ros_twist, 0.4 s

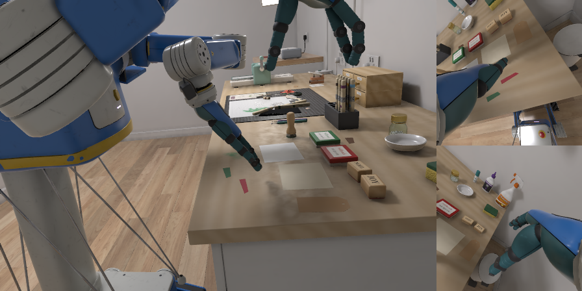R 577 -204 264, 0 0 -100, 100 0 0, 96, tips 15 -12 123, 21 106 124, 4 106 125. L 391 -109 57, -35 -15 -92, -85 -37 38, 29, tips 55 -104 74, 26 -141 100, 4 -153 102. Camera 510 -708 307, -16 93 -32, 99 13 -10

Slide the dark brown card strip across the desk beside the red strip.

right_twist: {linear: {x: 0.000, y: 0.000, z: 0.000}, angular: {x: 0.00, y: 0.00, z: 0.00}}
right_gripper: {position: 0.096}
right_thumb: {thumb_x: 0.000, thumb_y: 0.000, thumb_z: 0.000}
right_index: {index_x: 0.000, index_y: 0.000, index_z: 0.000}
right_middle: {middle_x: 0.000, middle_y: 0.000, middle_z: 0.000}
left_twist: {linear: {x: 0.184, y: 0.151, z: 0.036}, angular: {x: -0.01, y: 0.00, z: 0.12}}
left_gripper: {position: 0.027}
left_thumb: {thumb_x: 0.000, thumb_y: 0.000, thumb_z: 0.000}
left_index: {index_x: 0.000, index_y: 0.006, index_z: 0.006}
left_middle: {middle_x: 0.000, middle_y: 0.000, middle_z: 0.000}
